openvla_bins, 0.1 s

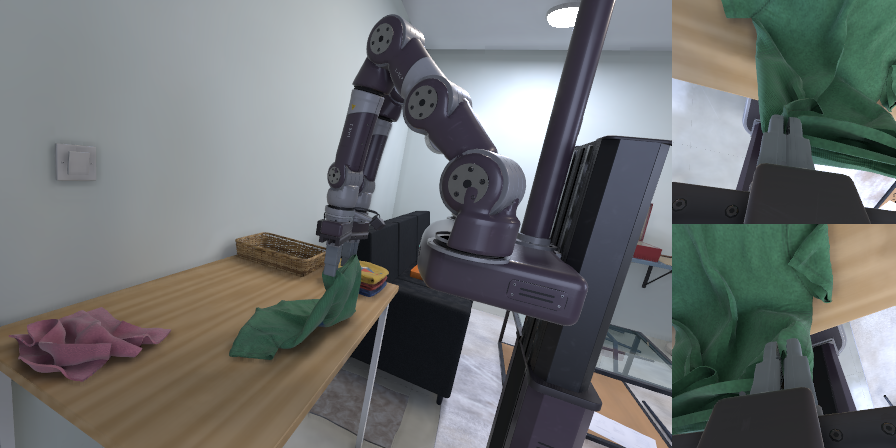R 33 111 928, -16 98 12, 59 0 81, 7. L -12 109 772, -15 97 20, 32 -14 94, 4. Base. Camera 463, 14 -97 -19

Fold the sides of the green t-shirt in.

132 121 127 133 131 128 14 128 128 128 128 128 128 10 128 128 128
